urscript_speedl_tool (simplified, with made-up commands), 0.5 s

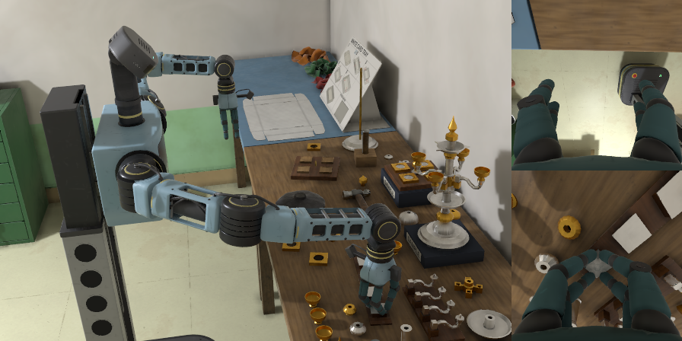R 227 937 1145, -1 100 0, 70 1 71, 2, tips 19 -7 131, 19 11 131, -19 12 131, -19 -10 131. L -141 822 1986, 0 100 0, 13 0 -99, 112, tips 19 66 131, 19 -66 131, -19 -66 131, -19 66 131. Base. Camera 967, -3 45 89, 100 6 0

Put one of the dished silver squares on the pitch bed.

right: speedl(in_tool([0.001, -0.001, -0.042, 0.00, 0.00, 0.00]), a=5)
right: rq_move(255)
right: set_thumb([0.000, 0.000, 0.000])
right: set_index([0.000, 0.000, 0.000])
right: set_middle([0.000, 0.000, 0.000])
right: set_ring([0.000, 0.000, 0.000])
left: speedl(in_tool([0.000, 0.000, 0.000, 0.00, 0.00, 0.00]), a=5)
left: rq_move(0)
left: set_thumb([0.000, 0.000, 0.000])
left: set_index([0.000, 0.000, 0.000])
left: set_middle([0.000, 0.000, 0.000])
left: set_ring([0.000, 0.000, 0.000])
set_base([0.000, 0.000, 0.000])
